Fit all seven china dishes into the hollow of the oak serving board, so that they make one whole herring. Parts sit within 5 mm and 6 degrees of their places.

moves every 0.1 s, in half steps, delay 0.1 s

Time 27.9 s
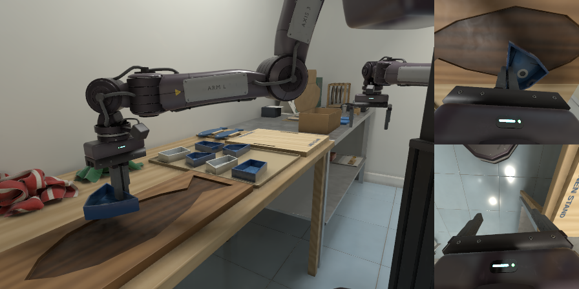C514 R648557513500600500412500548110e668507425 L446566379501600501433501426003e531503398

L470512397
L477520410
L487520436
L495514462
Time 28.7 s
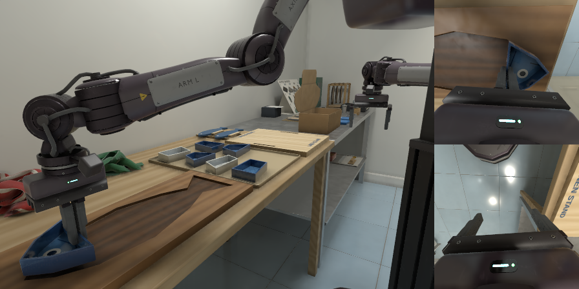C514 R649557513500600500412500548110e668507425 L439571354500600501433501426003e520496387

hold
hold
L503496499
L504496500
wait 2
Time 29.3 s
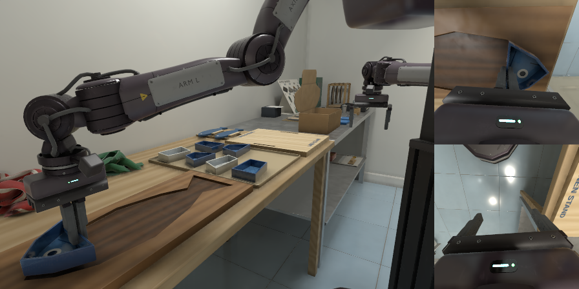C514 R648557513500600500412500548110e668507425 L439571355501600501433501425003e520496387

hold
L500498500499502502500
L499500502
L501504503499502502500
L501506503
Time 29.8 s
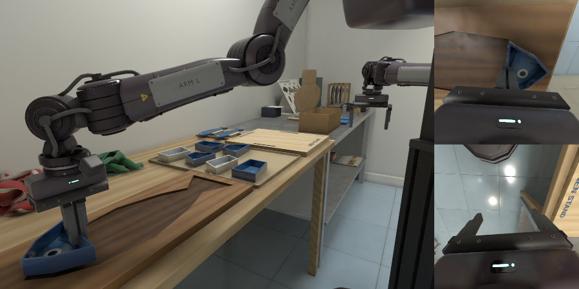C514 R648557513500600500412500548110e668507425 L438572355500600500432500426003e520496387

L503508499
L501508498
L501508498
L503508499
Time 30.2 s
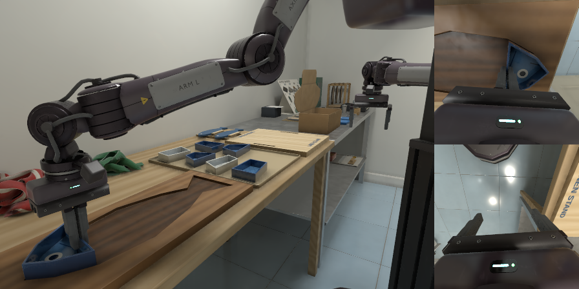C514 R648557513500600500412500548110e668507425 L438574355500600500432500426003e520496387

L503504499
hold
hold
L503500499500500500519
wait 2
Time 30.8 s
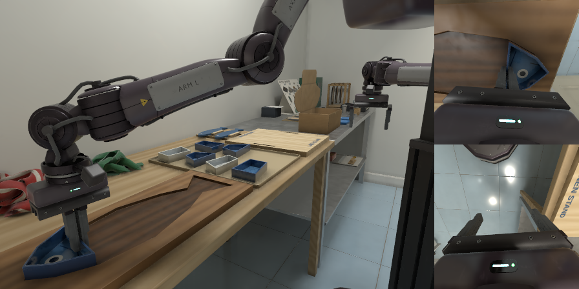C514 R649557513500600500412500548110e668507425 L438575355500600500432500426003e520496387

hold
hold
hold
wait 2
L501480498
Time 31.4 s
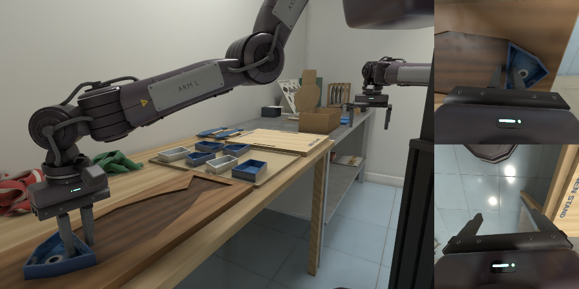C514 R649557513500600500412500548110e668507425 L438575355500600500432500426022e520496387

L502460501
L508452514500496500500
L518454529500490500500
L531470553500480500500
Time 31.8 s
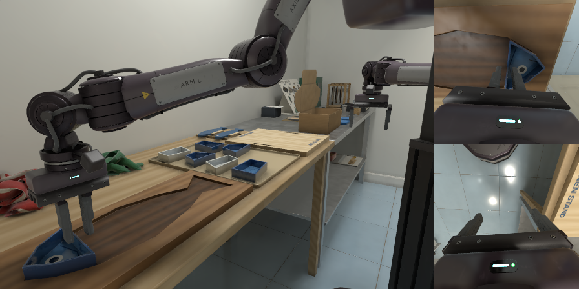C514 R648557513500600500412500548110e668507425 L439567357500600500434499425022e524499390

L541490576501472498500
L549500594503468499500
L553500603502464501500
L555498607500462500500
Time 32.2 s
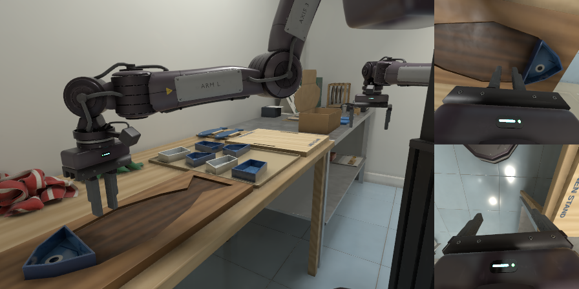C514 R649557513500600500412500548110e668507425 L447565372500600500449500414022e533504398

L555498607500460500500
L555500604501460498500
L555500604501462498500
L555500607500462500500
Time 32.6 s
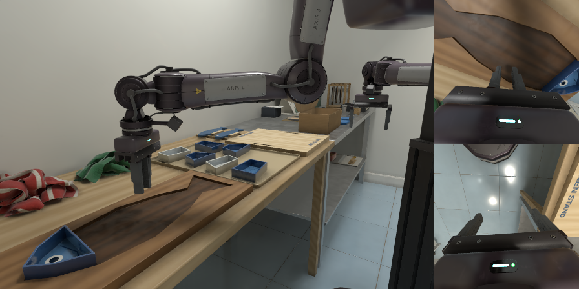C514 R649557513500600500412500548110e668507425 L460565399500600500480500402022e552507405

L555500607502462501500
L556498605503462499500
L555498607501462498500
L555500604500462500500
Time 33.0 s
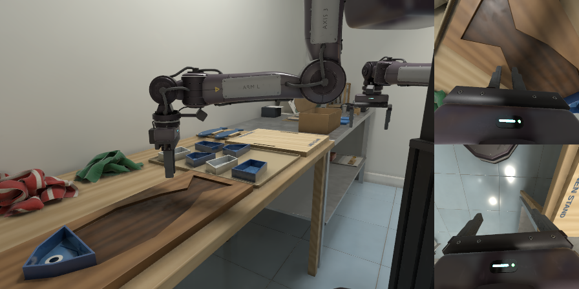C514 R649557513500600500412500548110e668507425 L472565423500600500509500400022e560507403

L554500606502462501500
L555498607503460499500
L555498607501460498500
L555500607500462500500
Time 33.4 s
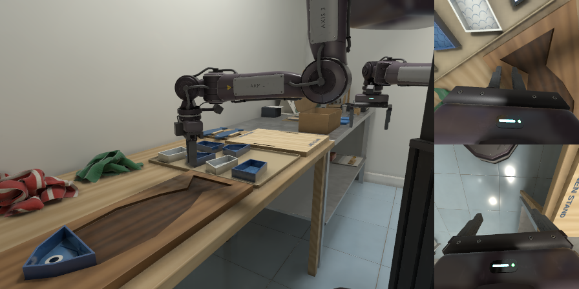C514 R649557513500600500412500548110e668507425 L484565446500600500538500408022e559507401

L555502604500464500500
L547504593501466498500
L540506577503472499500
L529504554502480501500
